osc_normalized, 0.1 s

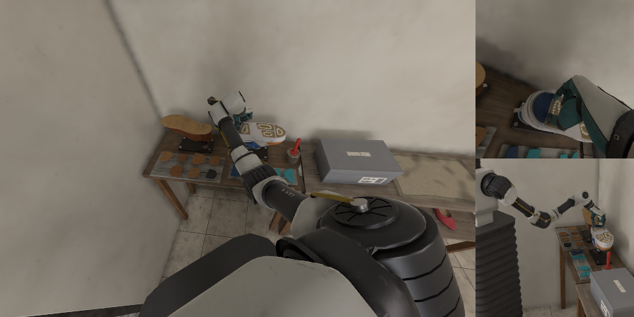R 605 -372 205, -1 -3 -100, 66 -75 1, 20, tips 12 23 124, 14 72 125, 7 43 71, -10 41 63, -22 40 58. Base. Head -30 52. Camera 53 -45 755, 54 -30 -79, -50 -87 0

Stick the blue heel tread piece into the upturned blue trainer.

[0.006, 0.004, 0.001, 0.000, 0.000, 0.000, 0.54, 0.000, 0.000, 0.000, 0.000, 0.000, 0.000, 0.000, 0.000, 0.000, 0.000, 0.000, 0.000, 0.000, 0.000, 0.000, -0.001, -0.001, -0.001, 0.000, 0.000]
